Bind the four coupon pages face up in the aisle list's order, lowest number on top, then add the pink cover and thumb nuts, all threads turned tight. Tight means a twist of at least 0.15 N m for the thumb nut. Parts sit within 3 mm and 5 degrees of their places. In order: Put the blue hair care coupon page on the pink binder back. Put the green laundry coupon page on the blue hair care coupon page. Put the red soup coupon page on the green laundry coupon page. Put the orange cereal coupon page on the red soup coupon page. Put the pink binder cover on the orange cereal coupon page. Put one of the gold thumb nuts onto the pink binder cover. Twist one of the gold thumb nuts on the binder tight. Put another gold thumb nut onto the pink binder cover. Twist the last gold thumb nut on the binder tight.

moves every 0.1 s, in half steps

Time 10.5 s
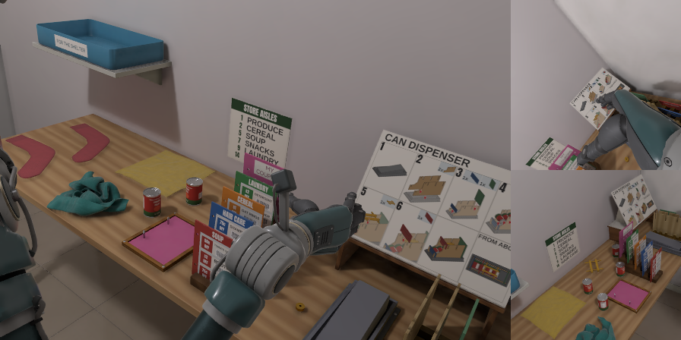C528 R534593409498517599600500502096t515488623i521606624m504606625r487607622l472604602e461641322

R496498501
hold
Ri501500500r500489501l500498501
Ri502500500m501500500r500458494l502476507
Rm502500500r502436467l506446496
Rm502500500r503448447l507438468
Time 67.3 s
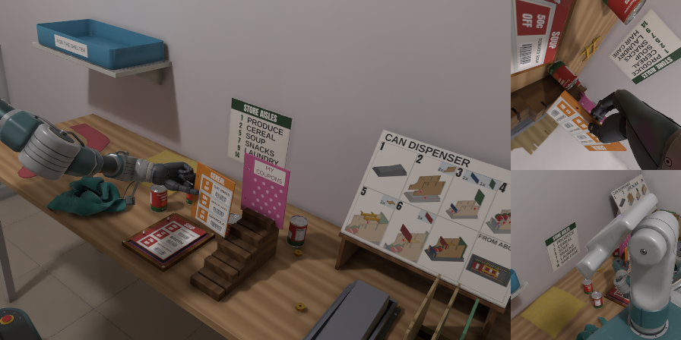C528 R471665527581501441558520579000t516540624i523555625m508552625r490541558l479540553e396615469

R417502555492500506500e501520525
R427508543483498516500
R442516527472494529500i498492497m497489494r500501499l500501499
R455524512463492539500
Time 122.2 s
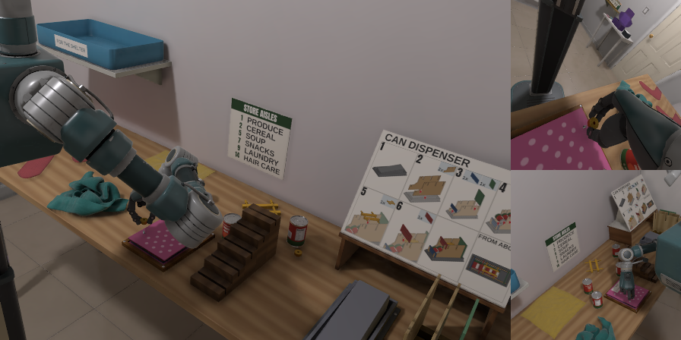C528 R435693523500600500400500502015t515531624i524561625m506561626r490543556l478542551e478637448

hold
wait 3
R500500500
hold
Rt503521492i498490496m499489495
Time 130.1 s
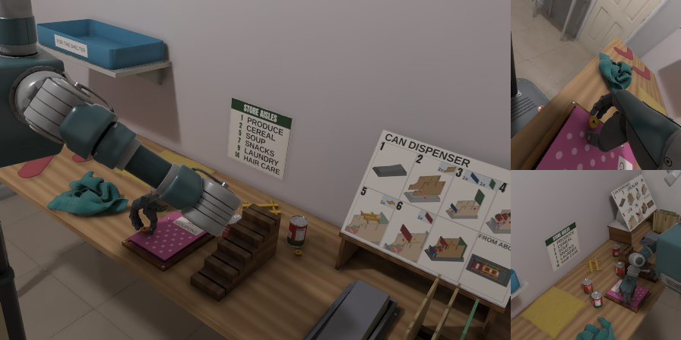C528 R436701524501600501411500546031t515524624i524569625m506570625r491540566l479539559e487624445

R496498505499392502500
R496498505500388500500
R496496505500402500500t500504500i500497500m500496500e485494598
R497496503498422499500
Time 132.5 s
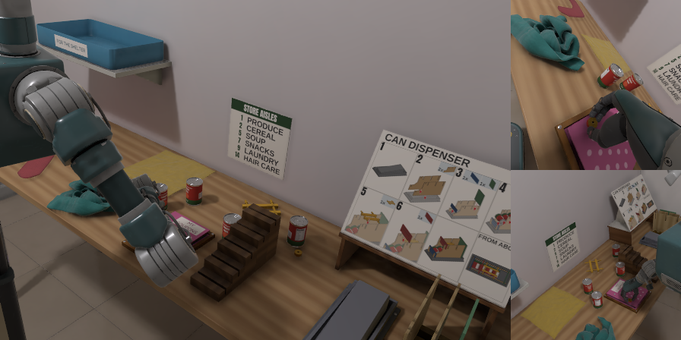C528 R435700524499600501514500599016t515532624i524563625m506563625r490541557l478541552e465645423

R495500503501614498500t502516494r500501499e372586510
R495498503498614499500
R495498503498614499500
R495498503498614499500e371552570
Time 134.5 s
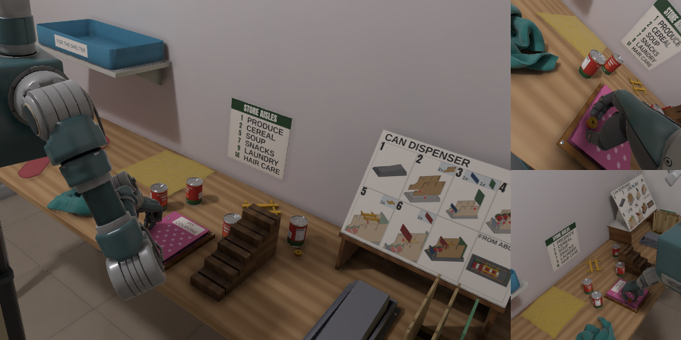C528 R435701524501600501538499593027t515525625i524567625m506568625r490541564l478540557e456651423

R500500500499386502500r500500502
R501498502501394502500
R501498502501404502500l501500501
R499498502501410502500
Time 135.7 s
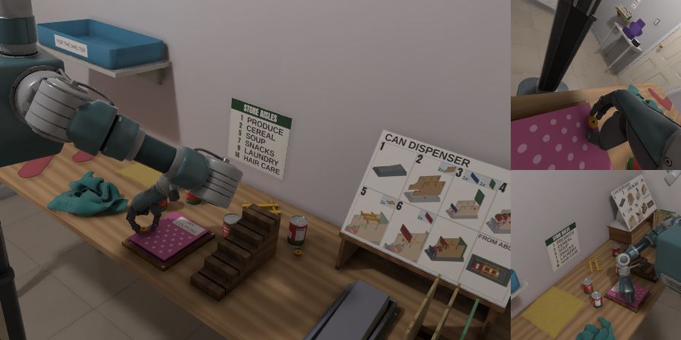C528 R436701524500600501402500480026t515526625i524567625m506567625r490540566l478539560e487620464

R498498501501436498500t500506500i500496500m500495500
R498500499501468498500t500505500i500501500m500501500
hold
R498500499t501506498i499496499m500496498l501500499
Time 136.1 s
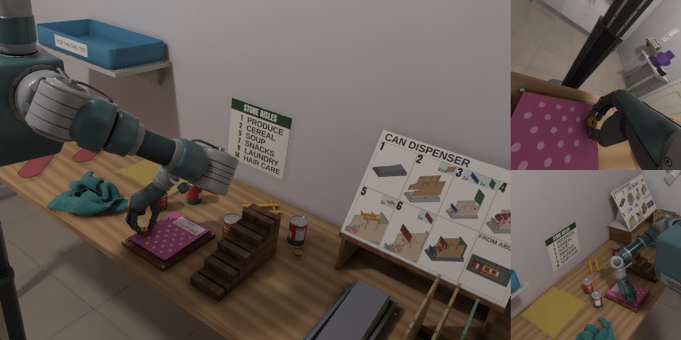C528 R435700525500600502412501452019t515531625i524566625m506566626r490540566l478539560e485620472

R498500499498500499500t501513495i499492498m500491497r500500497l501501498
Rt502520492i498489497m499488496l501500497
Rt502519493r500500497l501500497
R498498499500508500500r500500497l501500497
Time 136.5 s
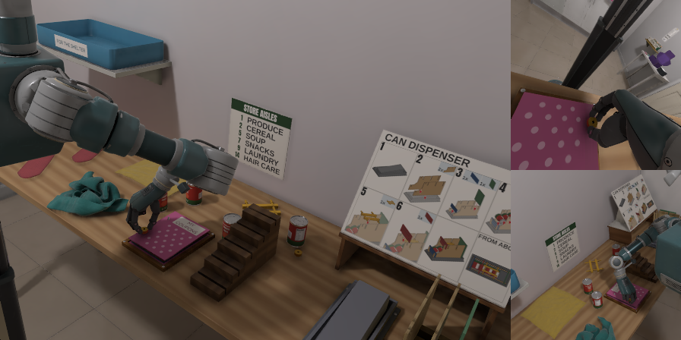C528 R436701525500600501412500452015t515534624i524564625m506563625r490540563l479539557e485620472

R498498499500530500500r500500497
R496500499500558500500r500500497l500500498e515500448
R498500499500586500500r500500497l500500498
R498500499500604500500
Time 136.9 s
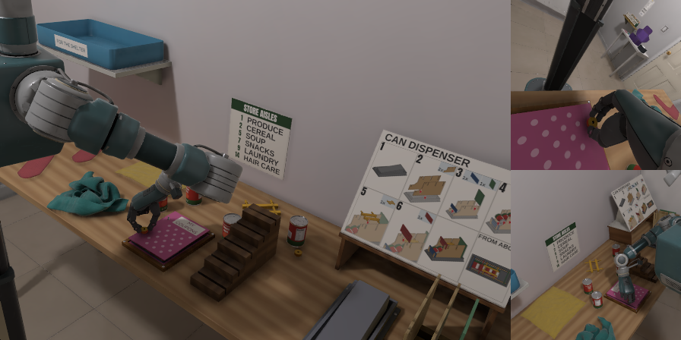C528 R436700525500600501401500489015t515534624i524564625m505563625r490540560l479539554e488620462

R499500498500608500500r500501497l500501498
R499500498500602500500e508494417
R498500499500590500500
R496502499500580500500
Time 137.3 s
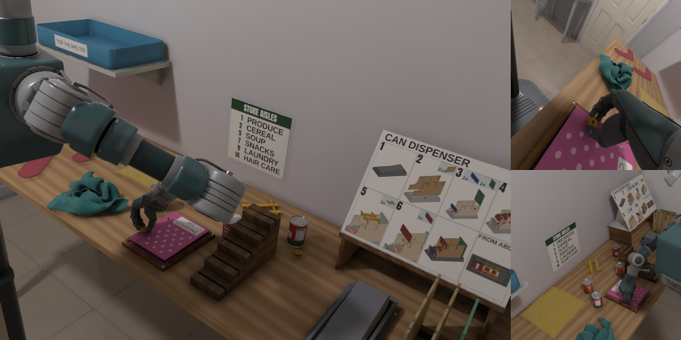C528 R436700524500600501419500559015t515534624i524564625m505563625r490541557l479540552e490620445

R496502499500576500500t501517494r499501499l500501499
R496500499500578500500
R494500500501586498500
R494502500501594498500
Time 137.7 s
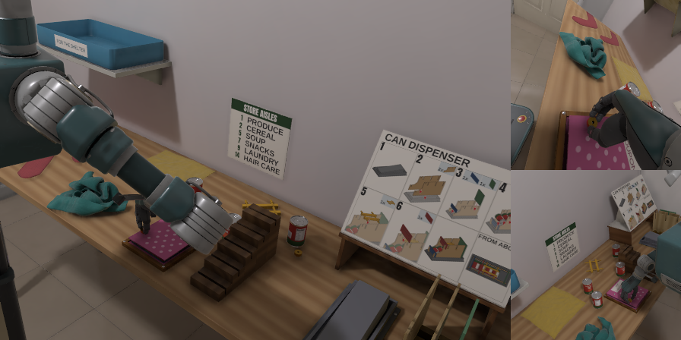C528 R436700524499600501465499594015t514534624i524564625m505563625r490542556l478541551e481630431

R496502501500604500500
R496500501498612499500
R495500503499616498500
R497500503499616498500
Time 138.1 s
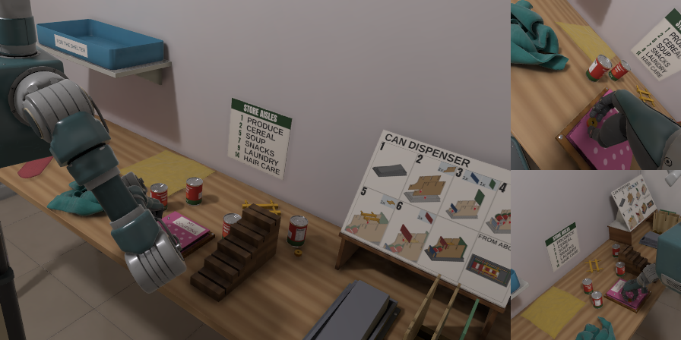C528 R435700524499600501542499591014t514534624i523563625m505563625r490542556l478541551e459650424

R498500501499616498500e373576540
R498500501498614499500t501515495i499493498m501492497r500501499l500501500
R497502503498614499500t500509498i499495499m501495498r500501500
R495502503496608499500t500505499i500498500m500497499l500500501e386536581
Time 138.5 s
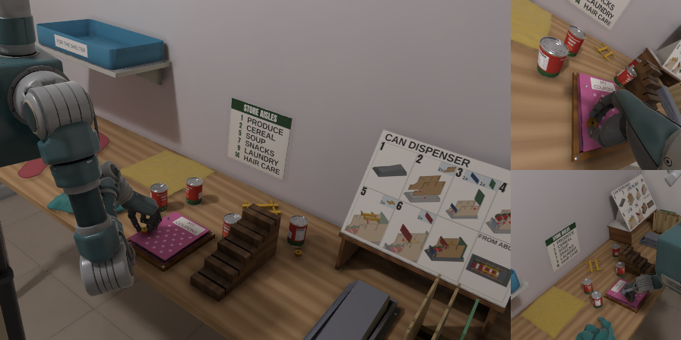C528 R435700524499600502596500529015t514533624i523563625m506563625r490542556l478542551e432664435

R495500503496590499500t500502500i500499500m499499500r500499500l500499500
R495500503498564499500t501501500i500501500m499500500
R496500501498530499500t501500499m500501499
R496500501498506499500t501499499i500502499m500501499
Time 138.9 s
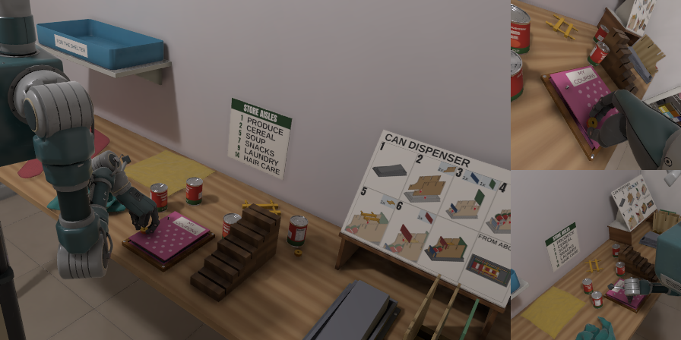C528 R435700524500600502598501482018t514532624i524565625m505565626r490541556l478541551e418666445

R496500501498494499500t500498499i500502499m500502499
R498500501500484500500t500497500i500503500m500503500
R498500499500464500500t500498500
R499500498500440500500t500497500m500501500r500500502l501500501e562490454
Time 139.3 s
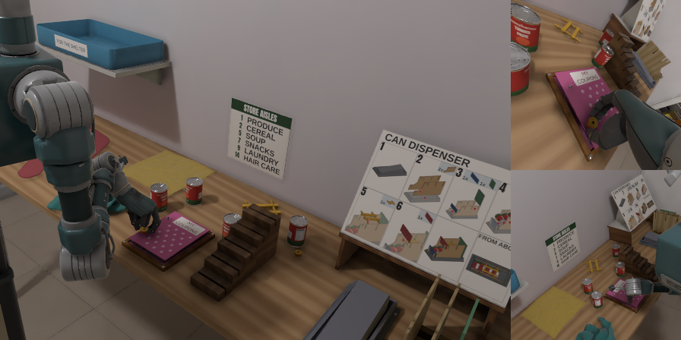C528 R435701524500600501600500495023t514529624i524568625m505568625r490541556l478541551e422666443

R499500498500414500500i500499500r500499504
R501500498502396501500t501497500i500499500r500501505l501499505e613462427
R501500498502388501500t501498501m501500500r500499506l500499504
R501500498502386501500i500501500e630432443
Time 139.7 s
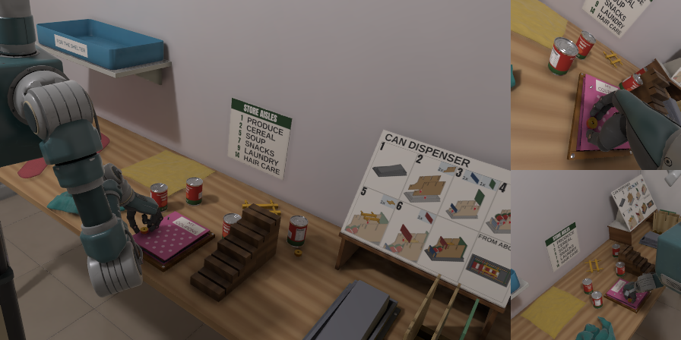C528 R435701524500600501579499561026t515526624i524567625m506568625r490541561l478540555e443659429

R498500499502386501500r500499504l501498503
R499498502502386501500l501499503
R499498502502386501500r500500502e618406502
R499498502501390502500
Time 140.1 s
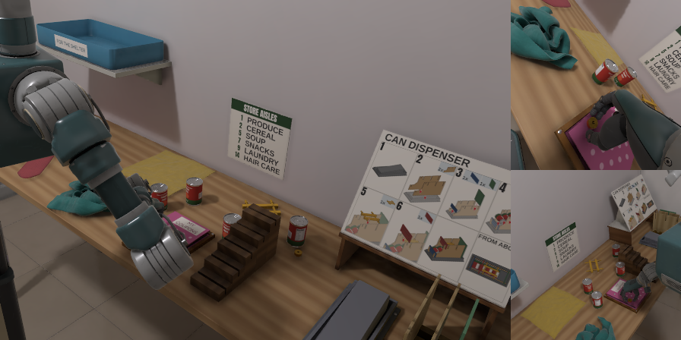C528 R435701524501600501507499600027t515526625i524568625m506568625r490540565l479539558e469642425

R502498501499398502500l500500501
R501498502501406502500
R501498502501412502500
R501498504502416501500
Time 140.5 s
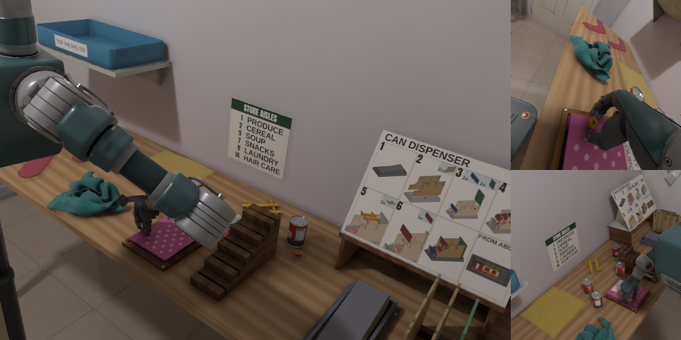C528 R436701524500600501441499581027t515526625i524568625m506568625r490540566l479539559e486624437

R501498504500418500500e537440586
R499498504500416500500
R497498503500412500500
R495498503499404502500
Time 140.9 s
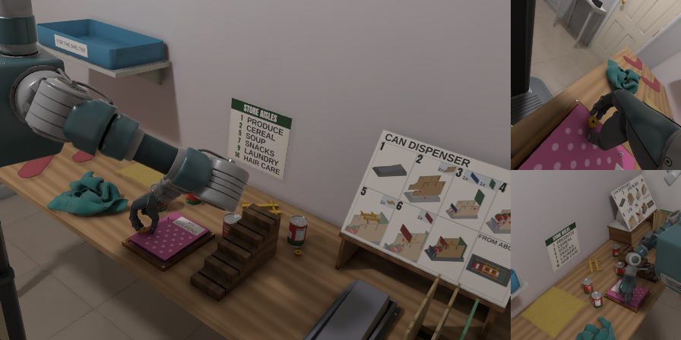C528 R436701524501600501405500532027t515526625i524568625m506568625r490540566l479539559e491617453

R495496503499396502500e485504592
R495498503500398500500t500506500i500496500m500496500
R497498503501414498500
R498500501500442500500t500506500i500496500m500496500
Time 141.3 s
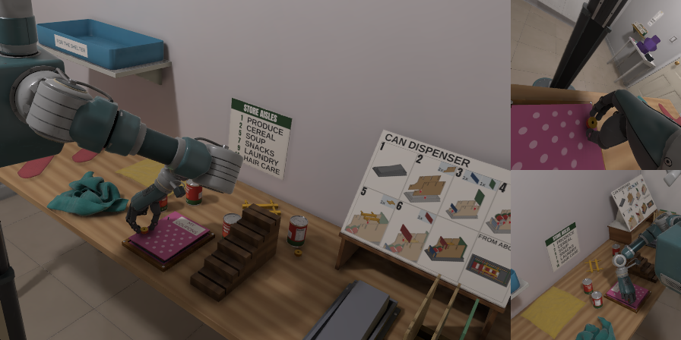C528 R435700525500600502407500463021t515530625i524566625m506565625r490540566l479539559e487617471

R498500499500472500500t500505500i500496500m500495500
R498500499t500501500i499500500m499500500
Rt501508498i499497499m500498499
Rt501515495i499494498m500495497r500500497l501501498
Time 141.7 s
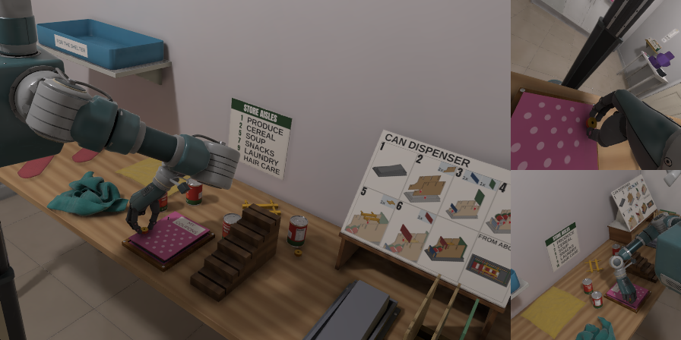C528 R435700525499600501413500452018t515531625i523565625m506564625r490540566l479539559e486617474

Rt502520492i499490497m500491496
R498500499498504499500t502519493r500500497l501501497
R498500499498522499500i499490497m499491497r500500497e506496485
R498502499500548500500t501515495l500500498
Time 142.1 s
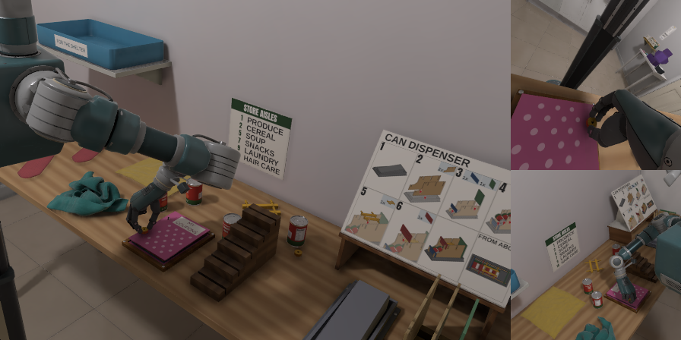C528 R436700525500600501410500457014t515534624i524564625m506563625r490540562l479540556e487617473

R499502498501576498500t501509497i499494498m500494498r500500497l500500498
R499502498500598500500t500504499i499496499m500497499r500501498l500500498e520500412
R499502498500606500500
R499502498500604500500
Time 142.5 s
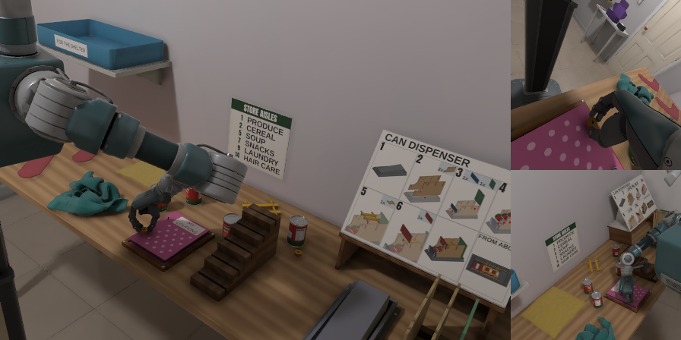C528 R436700524500600501402500520016t514533624i524564625m506563625r490541560l479540554e491617457

R499502498500592500500t501507498r500501501l500500501
R498502499500580500500t502508498i499495499m500495498
R496502499500572500500t502509498
R496500499502568501500t502510497i499494498m500494498r500500499l500501500
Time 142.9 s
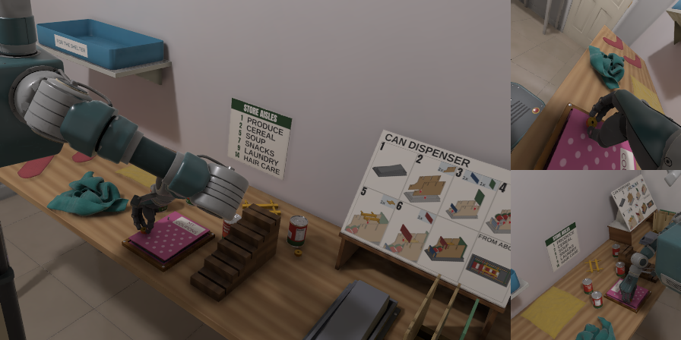C528 R436700524500600500431500572016t515533624i524564625m506563625r490541561l479540555e490618444

R494502498500574500500t501512497i499493498l500501499
R494502498500584500500t501513496m500494498
R496502499500596500500
R496502499501606498500t503514496r499501499l500500499
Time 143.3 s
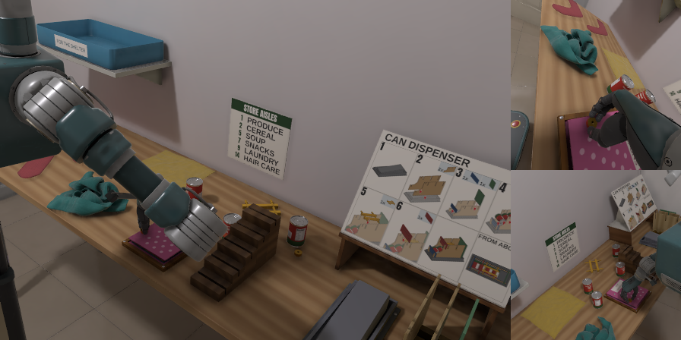C528 R436700524499600500483499599015t514533624i524563625m506563625r490541560l478541554e479633429

R496502501501612498500
R496502501501614498500e392590497
R496500501501614498500t502507498i499497499m500496499
R495500503501612498500t502505499m500497499r500499501l501500501
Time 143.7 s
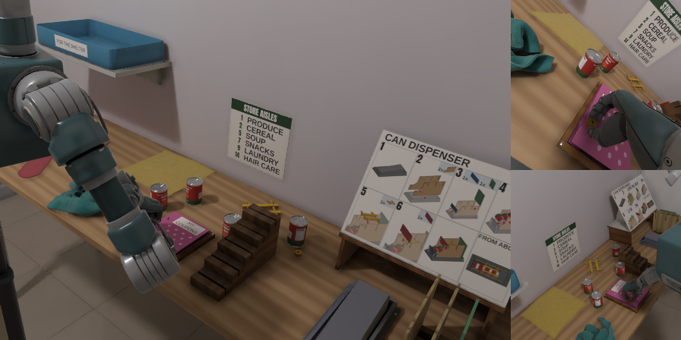C528 R435700523499600501560499580014t515533624i524563625m506563625r490542559l478541553e456652427

R495502503498612499500e380568554
R495502503498610499500t501505499i499498500
R496500501498594499500t500502500i500499500m500499500
R496500501498572499500t500501500i500501500m500501500r500501499l500500499e428524552
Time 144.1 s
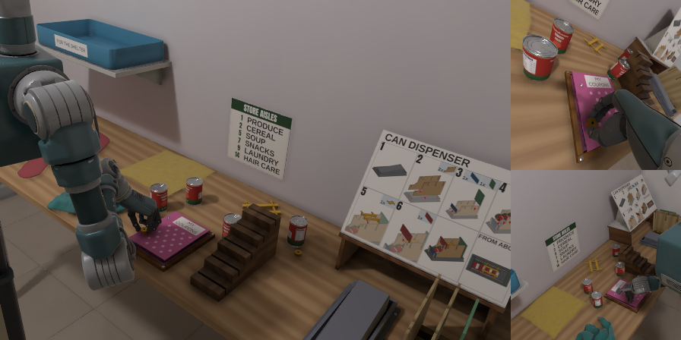C528 R435700524499600501599501517016t514532624i524564625m506563625r490541560l479541554e432664439

R496500501499540498500t500499500m500501500
Rt500498500i500502500m500502500
R498500499500498500500t501497500i500502500m500502500
R498500499500490500500t501497500i500504500m500503500
